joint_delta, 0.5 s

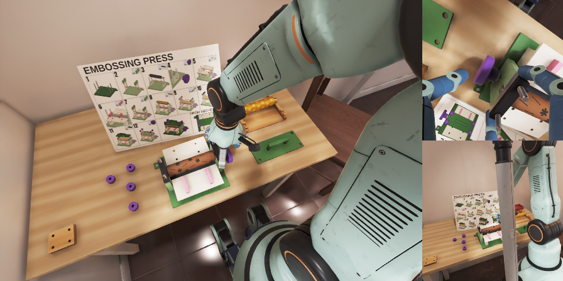R joints -8 0 136 -2 34 -79, 286 44 96, 0 0 -100, 1 100 0, 80, tips 0 -46 146, 44 22 147, -43 22 147. Torso joints 189. Base. Head -22 60. Camera 39 185 642, 46 -19 -87, -37 -93 0

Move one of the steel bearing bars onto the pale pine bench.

R498486495501519500485t500500500i488496499m512497499 B500500500 E500499
